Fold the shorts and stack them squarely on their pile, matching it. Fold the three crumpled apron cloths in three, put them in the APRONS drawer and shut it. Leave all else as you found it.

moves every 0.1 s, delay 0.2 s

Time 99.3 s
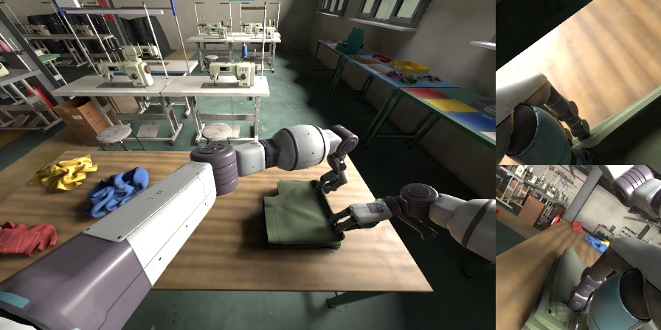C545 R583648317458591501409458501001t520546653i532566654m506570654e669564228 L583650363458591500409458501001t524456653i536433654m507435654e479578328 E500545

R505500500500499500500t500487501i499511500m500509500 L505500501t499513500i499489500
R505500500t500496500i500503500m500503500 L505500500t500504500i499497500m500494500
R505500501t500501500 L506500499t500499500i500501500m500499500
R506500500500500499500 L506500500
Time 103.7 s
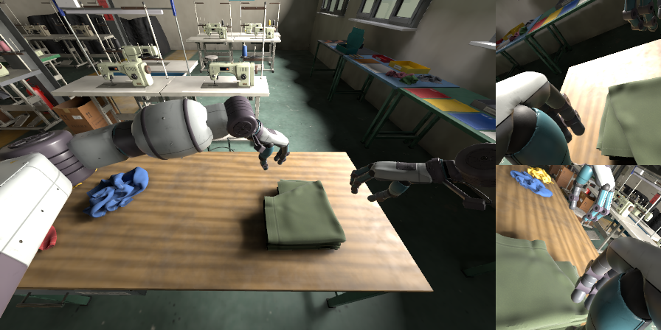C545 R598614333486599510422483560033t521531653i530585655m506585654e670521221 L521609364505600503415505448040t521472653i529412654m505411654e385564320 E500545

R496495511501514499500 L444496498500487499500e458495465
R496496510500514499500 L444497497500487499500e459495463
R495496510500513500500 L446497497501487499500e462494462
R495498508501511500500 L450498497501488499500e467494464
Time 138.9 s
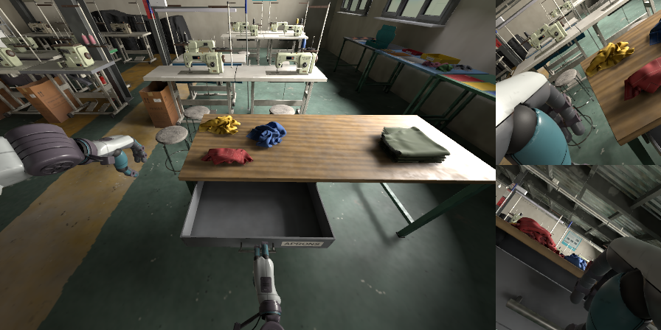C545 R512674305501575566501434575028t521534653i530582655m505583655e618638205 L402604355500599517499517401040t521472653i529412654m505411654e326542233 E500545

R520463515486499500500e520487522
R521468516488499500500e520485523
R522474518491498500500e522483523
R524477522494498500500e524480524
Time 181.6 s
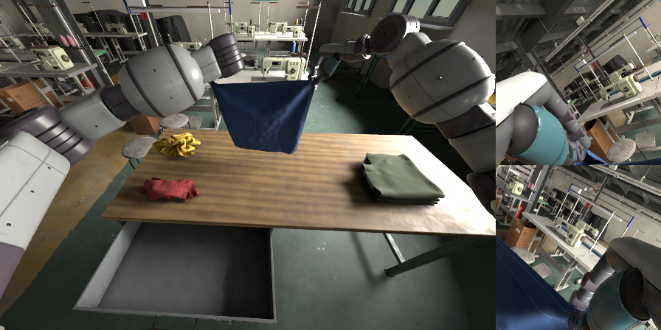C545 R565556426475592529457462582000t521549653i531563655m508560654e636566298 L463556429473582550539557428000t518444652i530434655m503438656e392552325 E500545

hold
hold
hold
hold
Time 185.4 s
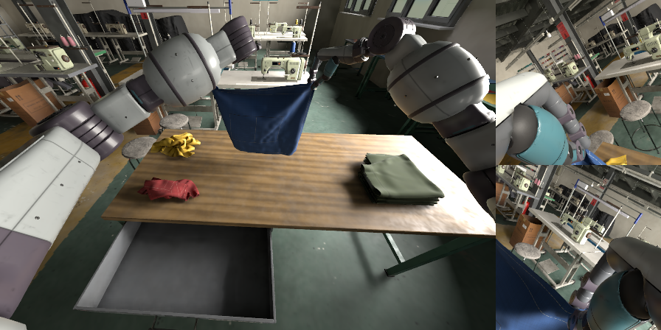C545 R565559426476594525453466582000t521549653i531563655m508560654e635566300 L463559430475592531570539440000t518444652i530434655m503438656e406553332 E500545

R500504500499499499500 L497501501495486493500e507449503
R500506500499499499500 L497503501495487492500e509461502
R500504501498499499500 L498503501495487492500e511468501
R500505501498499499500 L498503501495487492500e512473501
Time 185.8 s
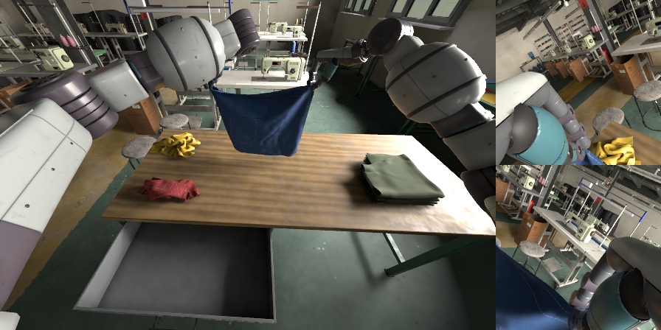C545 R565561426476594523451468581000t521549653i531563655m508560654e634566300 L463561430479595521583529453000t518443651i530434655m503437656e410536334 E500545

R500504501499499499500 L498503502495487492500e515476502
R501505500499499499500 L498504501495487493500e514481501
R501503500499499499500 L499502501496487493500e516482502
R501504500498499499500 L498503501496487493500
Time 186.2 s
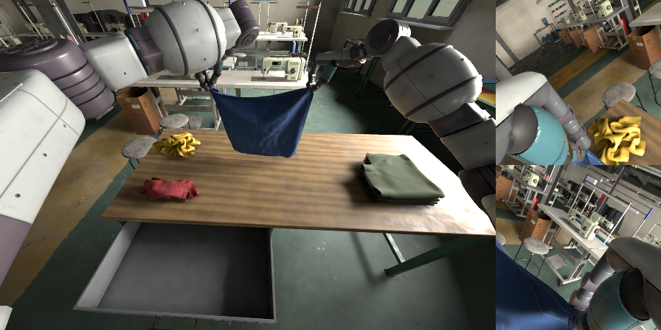C545 R565563426477595520450471581000t521549653i531563655m508560654e634566301 L462563430486598511593517468000t518443651i530434655m503437656e414525334 E500545

R500504500 L498503501496488493500
R499503501499499499500 L498503501496490494500
R500503501499499499500 L498502501497492496500
R500501500 L500501500498494497500
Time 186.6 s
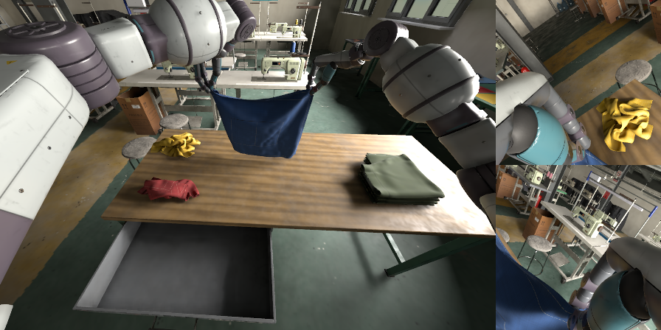C545 R565565426478596518449473581000t521549653i531563655m508560654e633566302 L462565430495600503599506485000t518443651i530434655m503437656e420520335 E500545

L500501500
R500500500 L500500500500499499500
hold
hold
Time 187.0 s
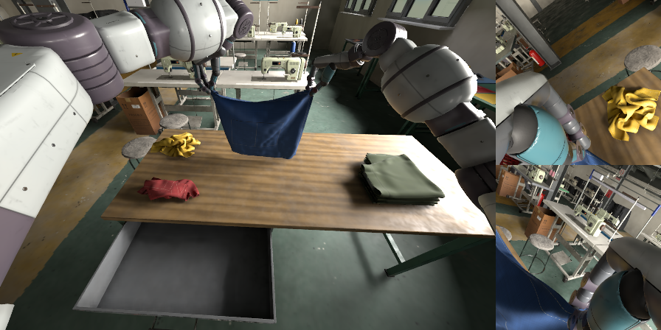C545 R565566426479596517448474581000t521549653i531563655m508560654e632566302 L462566430499600500600501493000t518443651i530434655m503437656e423518335 E500545

R500500500500499500500
hold
hold
hold
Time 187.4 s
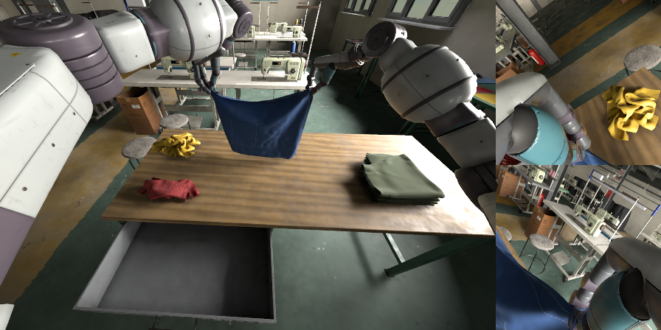C545 R565566427479596517447474581000t521549653i531563655m508560654e633566302 L462566430500600500600500494000t518443651i530434655m503437656e423518335 E500545

hold
hold
hold
hold
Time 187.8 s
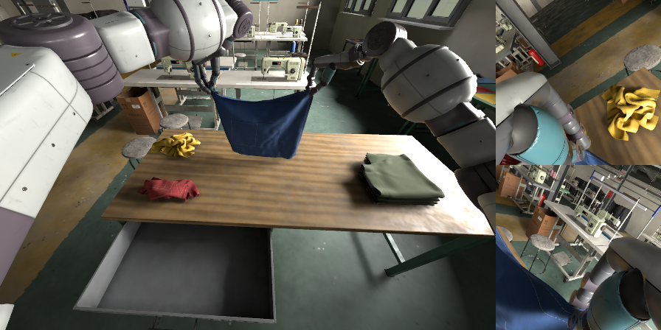C545 R565566427478596517447474581000t521549653i531563655m508560654e632566302 L462566430500600500600500494000t518443651i530434655m503437656e423518335 E500545

hold
hold
hold
hold
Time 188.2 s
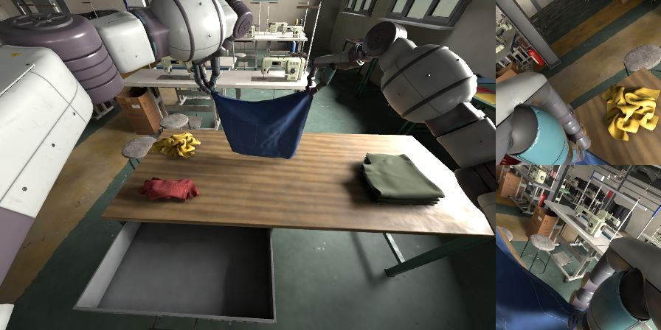C545 R565566427478596517447474581000t521549653i531563655m508560654e632566302 L462566430500600500600500494000t518443651i530434655m503437656e423518335 E500545

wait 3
R502502507 L499503507e507494500
R503504513501498501500 L499506514e515491501
R504508517502497502500e493501506 L499509518e519496503
R506512515503497502500 L500512516
R505515508504497502500 L500516509
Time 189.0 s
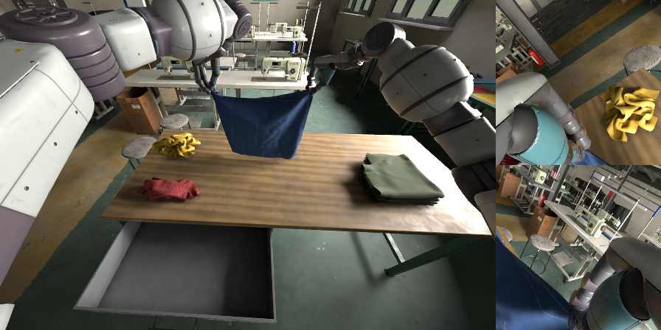C545 R566566429478596517446473580000t521549653i531563655m508560654e631566304 L461567433500600500600500494000t518443651i530434655m503437656e426516335 E500545

R502518498504498502500 L500518499
R500517487503499502500 L499517487e483500497
R500513479503499502500 L498514480e477492494
R500511474 L498510475e476488493
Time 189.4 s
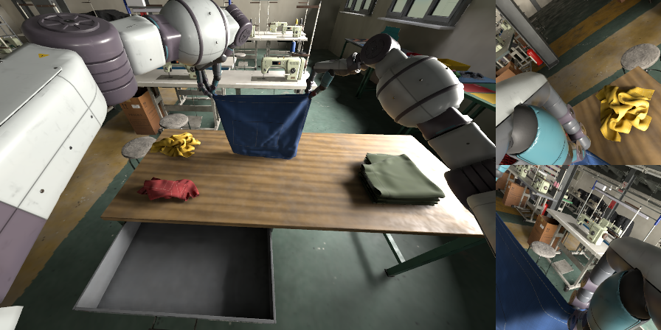C545 R567573432474594520444468577000t521549653i531563655m508560654e630569303 L461573436500600500600500493000t518443651i530435655m503437656e429519336 E500545

R500510472501500501500 L499509473e477486492
R500508473501500502500 L499508473e480481491
R500509473501500502500 L499509474e483481491
R500510475 L499509475499501500500e486480491
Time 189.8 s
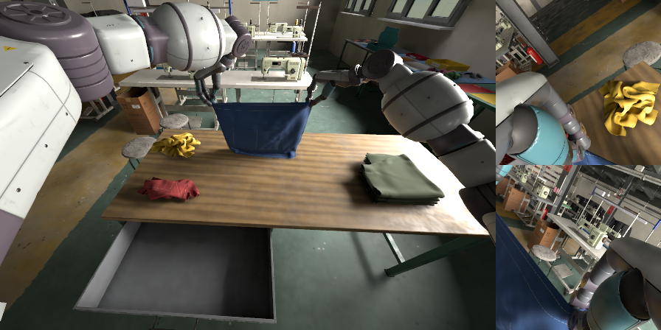C545 R567577423472593524444465575000t521549653i531563655m508560654e637574294 L461578427500600501600500494000t518443651i530435655m503437656e420515334 E500545

R500513476501499501500 L499511476499502500500e488483492
R500513477 L498512477499502500500e484489491
R500516477 L499516477499503500500e484498494
R500517478500500501500 L499518479499503500500
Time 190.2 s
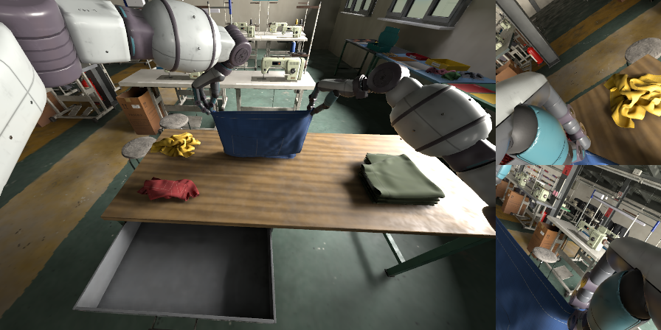C545 R567581413471592525445462574000t521549653i531563655m508560654e644577284 L461582416499600501600501492000t518443651i530435655m503437656e413507330 E500545

R500516480501500501500 L499516480500503500500
R500520479 L499518479500503500500
R500519479 L499519479499503500500
R500518479501500501500 L499519480499503500500
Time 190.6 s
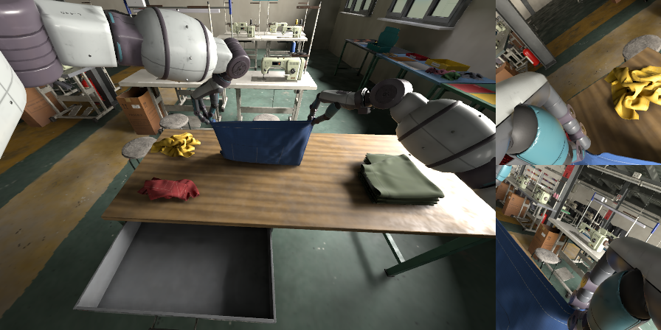C545 R566589403470591527445460574000t521549653i531563655m508560654e650579272 L460590406499600501599501487000t518443651i530435655m503437656e405508328 E500545

R500519480 L499519481499503500500e489502496
R500519480 L500519481500504500500
R500518480 L500518481500504500500
R500518480500499501500 L499518480499505500500
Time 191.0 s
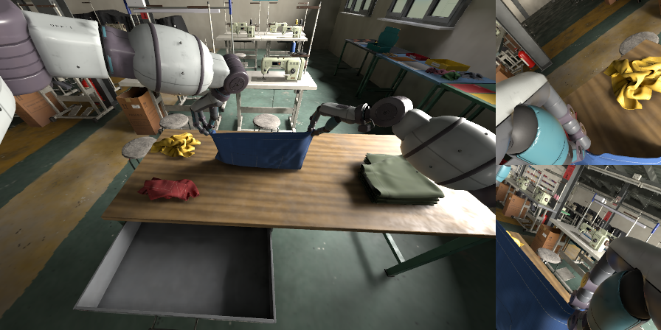C545 R566596395469591528446459574000t521549653i531563655m508560654e654580266 L460597399500600500599501483000t518443651i530435655m503437656e402509327 E500545

R500519481 L499519480499505500500
R500520481501500501500 L499520481500505500500
R500520481 L499520482500504500500
R500520481 L499520482499504500500e493506498
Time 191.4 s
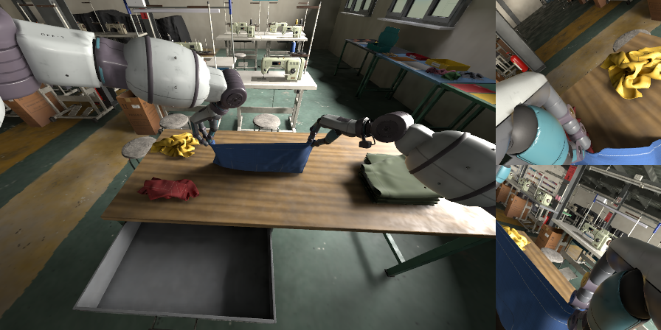C545 R566603387468591528446459573000t521549653i531563655m508560654e657580258 L460604391500600500597501476000t518443651i530435655m503437656e397511325 E500545

R501520481 L499520482499505500500e492504497
R500520481 L499520482500505500500e494505498
R500521481 L499521481500504500500e492509498
R500520482501499501500 L499520481500504500500e490515498
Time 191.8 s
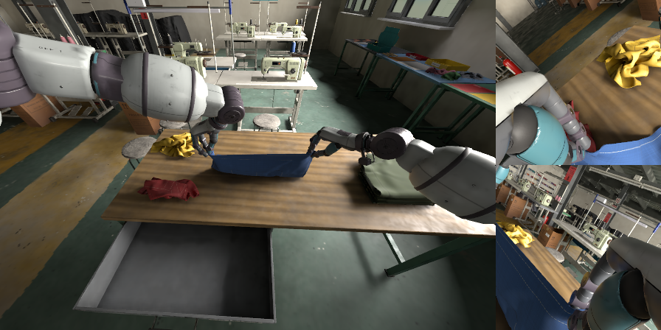C545 R566611379468590529447458573000t521549653i531563655m508560654e660579250 L460612383500600500595500470000t518443651i530435655m503437656e394514324 E500545

R500521482 L499520482500505500500e490516498
R500521482 L499521483500505500500
R500521482 L499521483500505500500
R501520482501500500500 L499521482500505500500
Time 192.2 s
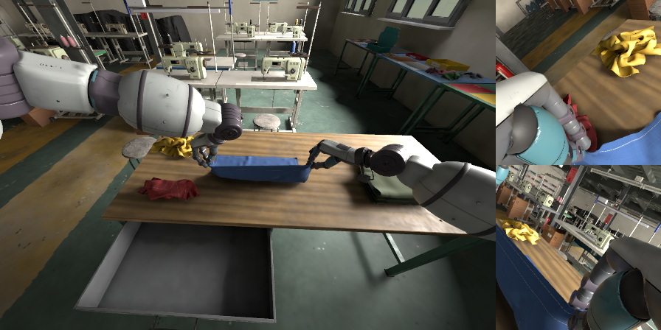C545 R566620372467590530447456572000t521549653i531563655m508560654e662577244 L460621375500600500593500464000t518443651i530435655m503437656e390519324 E500545

R501521482 L499521482500505500500
R500521482 L499520483500505500500e498508500
R501521483501500501500 L499521483499505500500e498507500
R501522483 L499522483499505500500
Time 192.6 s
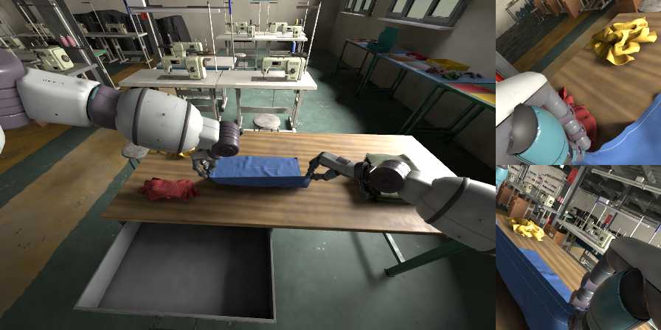C545 R565628364467589530447456572000t521549653i531563655m508560654e664575238 L459629368500600501591500458000t518443651i530435655m503437656e388524323 E500545

R501521483 L499521483500505500500
R500522483 L498522484500505500500
R500522483501500500500 L499521484500505500500
R500522483501500501500 L499522483500505500500e495519498
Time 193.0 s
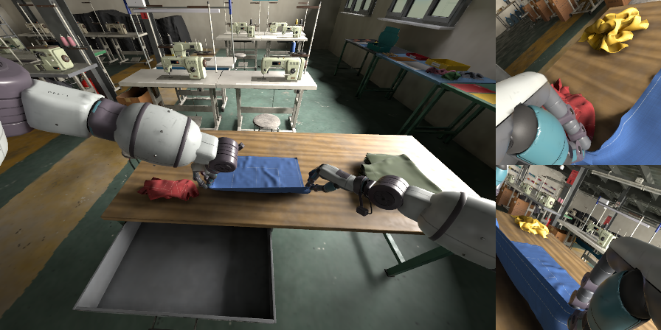C545 R565638356466589531447454572000t521549653i531563655m508560654e665574233 L459639359500600500587500451000t518443651i530435655m503437656e386529323 E500545

R501522483 L499522483500505501500e492526497
R501521483501500501500 L498522483500506500500
R501522483502500501500 L498522484500507500500
R501519485 L499518486501506500500e492519495
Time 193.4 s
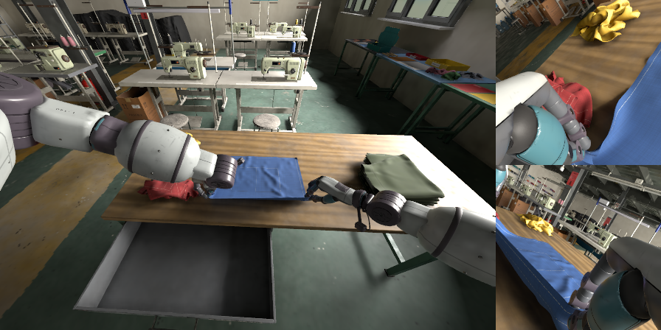C545 R565646350465588532448453571000t521549653i531563655m508560654e665576230 L459647354500600500584500446000t518443651i530435655m503437656e385535323 E500545

R501518486501500500500 L499518486500505500500e490526493
R501514489501500501500 L499514489500504500500e491521494
R501510492 L499510493500504500500
R502505497 L499505497
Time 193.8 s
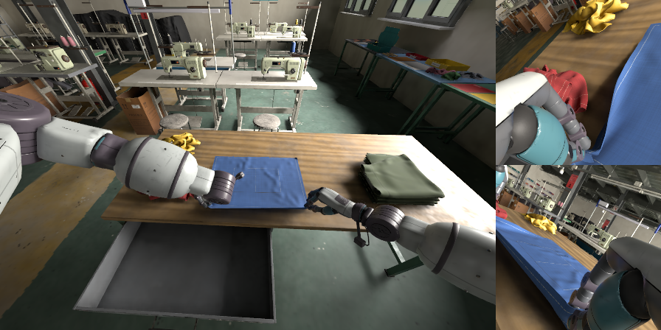C545 R565653343464587534449451570000t521549653i531563655m508560654e664578224 L459654347500600500579500439000t518443651i530436655m503437656e382544321 E500545

R501503499
hold
hold
hold
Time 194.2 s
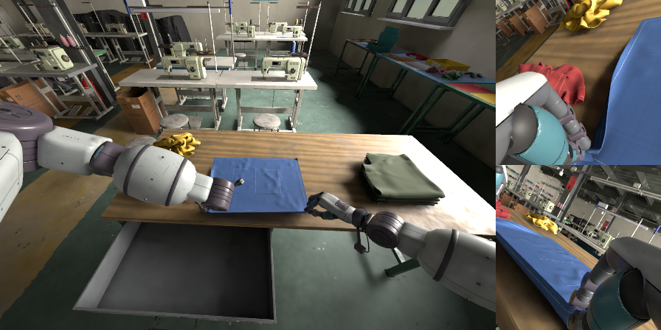C545 R565656341463586535449450570000t521549653i531563655m508560654e664579223 L459657345500600500577500436000t518443651i530435655m503437656e381547320 E500545

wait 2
R501501501499499498500 L499501501
R501501500497499497500 L499502501500501501500
R500502500494500495500 L499504500
R499503500492500494500 L499505500
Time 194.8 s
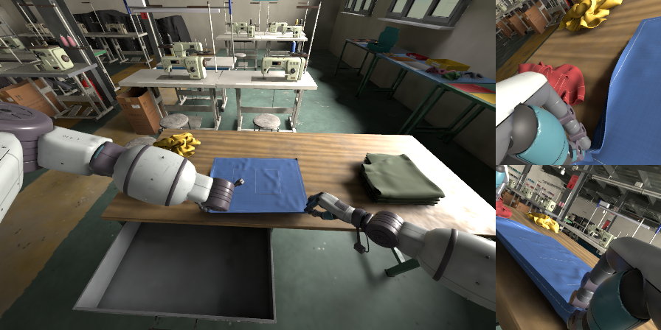C545 R565656341464587534448451570000t521549653i531563655m508560654e664579223 L459657344500600500577500436000t518443651i530435655m503437656e381547320 E500545

R499503500491500493500 L499505499500501500500
R499502501491500492500 L499505499501502500500
R499503500491500492500 L500506498
R499503500491500493500 L500506498500502501500e498510497
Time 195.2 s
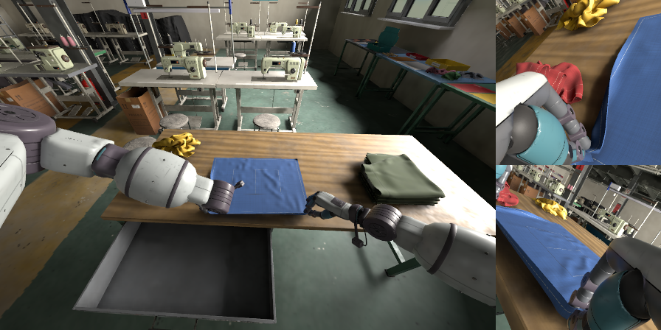C545 R564658340471593524445464575000t521549653i531563655m508560654e663581224 L459659344500600500576500435000t518443651i530435655m503437656e381548320 E500545

R500502500493500494500 L500504500e495513495
R500502501495500496500 L499503500e494512494
Le496508496
R501499501499500499500
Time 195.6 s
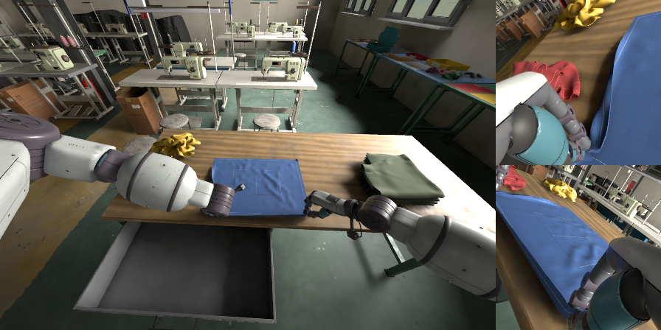C545 R564660340480597513442477578000t521549653i531563655m508560654e662585228 L459661343499600500575501433000t518443651i530435655m503437656e380552319 E500545

hold
hold
L496501501
L492502501t507477489i499518491m504510493
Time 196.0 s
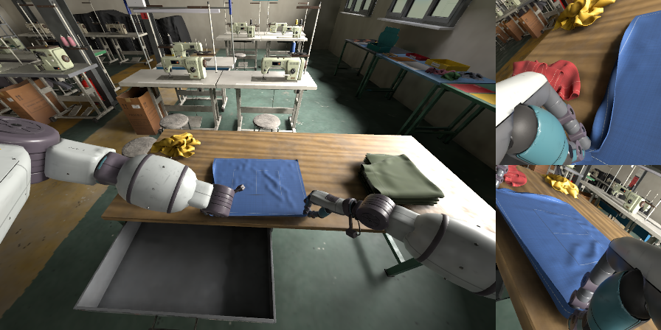C545 R564660340481597512442479579000t521549653i531563655m508560654e661586229 L459662343499600500575501434000t518443651i530435655m503437656e380554318 E500545

L490502500499501499500t504500498i499500498m502496497
R501500500 L490501500t502520502i499486501m502484499
L490500500t501523502i497481501m501481500
L491500499t500522501i500484500m501485500
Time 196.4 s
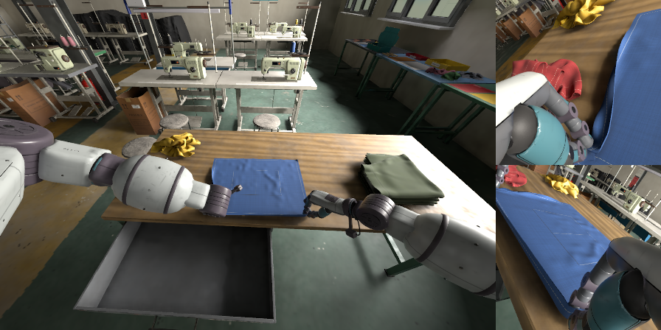C545 R564660340481597512442479579000t521549653i531563655m508560654e661586229 L457662343500600500574499433000t522445651i533434654m505434654e377554317 E500545

L493500499500501500500t500509500i499493499
L493500498t500502500m500499499
L493499497500501500500e493496496
L493499496500501500500m500501500e494495497
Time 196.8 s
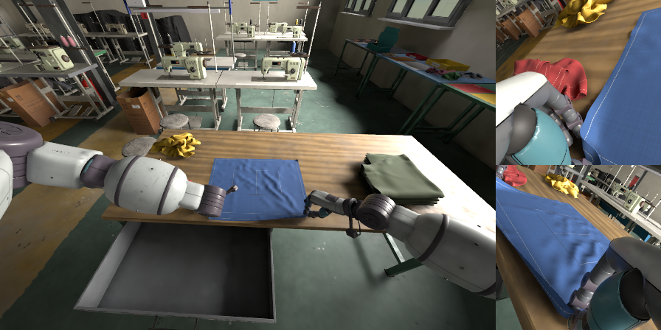C545 R564660340481597512442479579000t521549653i531563655m508560654e661586229 L453662343500600499574499432030t522468653i531417654m506417654e374553314 E500545

L493499495
L493499495500501500500t500499500i500499500m500499500
L493499495t500495499i500501500m501500500
L493500495500501500500t500492498i500504499m500501499
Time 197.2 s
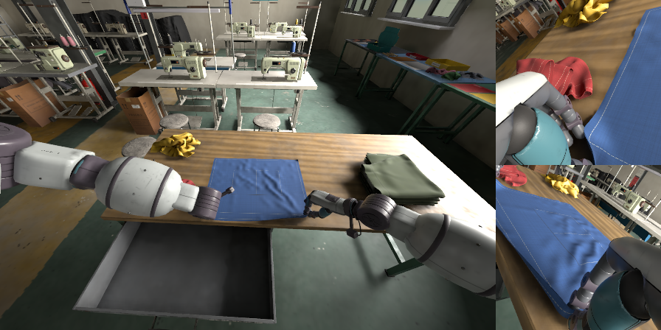C545 R564659339481597512442479579000t521549653i531563655m508560654e662585228 L450661341500600500573499431029t522467653i530417654m506418654e371552313 E500545

L496500496t500491498i500505499m500503499
Lt500504501i500499501m500500501
L500500500m500499501
hold
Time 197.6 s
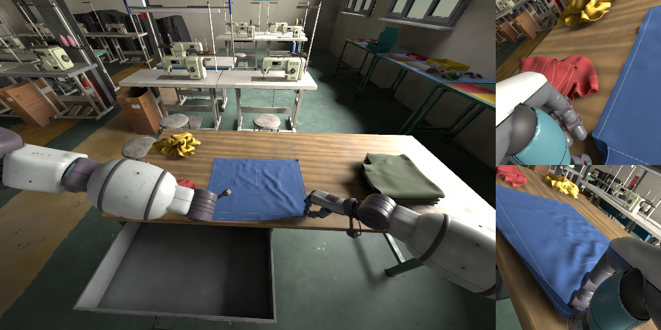C545 R564659340481597512442479579000t521549653i531563655m508560654e662585228 L448661339501600500572499431019t522460652i530420654m506419654e368551310 E500545

hold
L500492502500502500500
L501481504500505501500e496485498
L502470508500507501500e494477497
